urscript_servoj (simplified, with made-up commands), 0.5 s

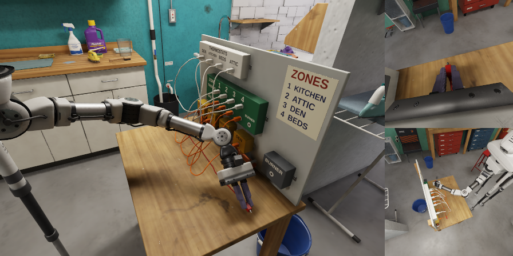R joints -27 72 91 73 65 52 60, 824 -288 40, -2 -76 -65, -100 2 0, 13. Torso joints 605. Base. Camera 494 -615 585, 34 78 -52, 91 -40 0
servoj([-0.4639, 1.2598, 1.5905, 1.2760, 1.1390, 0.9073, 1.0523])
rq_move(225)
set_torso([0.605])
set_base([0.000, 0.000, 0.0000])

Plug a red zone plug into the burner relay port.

servoj([-0.4161, 1.4990, 1.6188, 1.5854, 1.2509, 0.7358, 0.5301])
rq_move(255)
set_base([0.000, 0.000, -0.0001])
